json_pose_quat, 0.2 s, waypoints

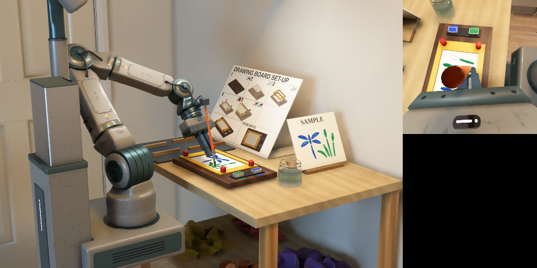R 366 51 68, 15 -57 -81, -97 -25 -1, 6. Base. Camera -645 -1563 631, 50 83 -25, 85 -52 -1
{"arm": {"position": [0.366, 0.051, 0.068], "rotation": [0.187, 0.752, -0.582, 0.246], "gripper": 0.006}, "base": [0.000, 0.000, 0.000]}

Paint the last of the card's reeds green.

{"arm": {"position": [0.367, 0.051, 0.070], "rotation": [0.188, 0.752, -0.583, 0.244], "gripper": 0.000}}
